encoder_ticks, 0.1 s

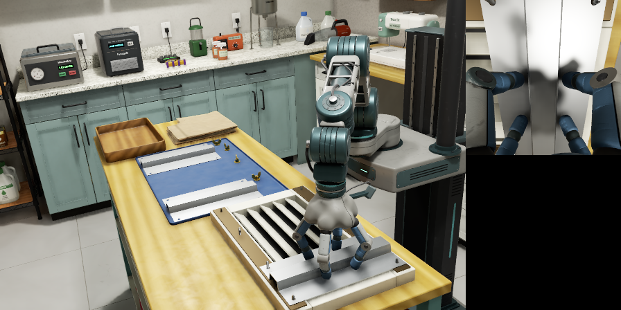R joints -32 -16 39 82 0 58 3, 504 432 54, 0 0 -100, 70 71 1, 78, tips 0 -49 157, 48 0 157, 0 48 157, -47 0 157. Torso joints 581. Base. Camera 953 1156 650, -30 -88 -37, -93 36 -9
1680,1864,2492,2985,2050,2712,2081,78,0,-49,157,48,0,157,0,48,157,-47,0,157,581,0,0,2048

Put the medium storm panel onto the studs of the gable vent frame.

1679,1864,2491,2984,2050,2713,2080,82,0,-50,158,50,0,157,0,50,157,-50,0,157,581,0,0,2048
